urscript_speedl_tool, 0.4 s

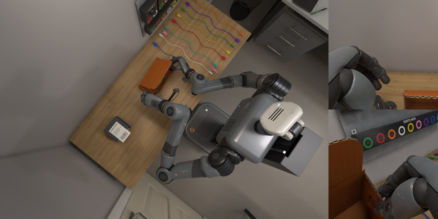R 36 1131 371, -81 58 14, 4 -18 98, 0, tips 17 37 124, 24 57 127, 6 51 123, -12 45 120. L -67 1014 166, -9 90 42, 99 15 -9, 30, tips 17 -23 124, 26 -70 125, 6 -70 125, -15 -70 121. Base. Camera 2068, 0 100 8, 100 0 0

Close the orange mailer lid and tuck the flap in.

speedl(in_tool([0.000, 0.000, 0.000, 0.00, 0.00, 0.00]), a=5) # right
rq_move(255) # right
set_thumb([0.000, 0.000, 0.000]) # right
set_index([0.000, 0.000, 0.000]) # right
set_middle([0.000, 0.000, 0.000]) # right
set_ring([0.000, 0.000, 0.000]) # right
speedl(in_tool([0.146, 0.058, 0.030, -0.30, -0.31, 0.57]), a=5) # left
rq_move(175) # left
set_thumb([0.000, 0.000, 0.000]) # left
set_index([0.000, 0.000, 0.000]) # left
set_middle([0.000, 0.000, 0.000]) # left
set_ring([0.000, 0.000, 0.000]) # left
set_base([0.000, 0.000, 0.000])
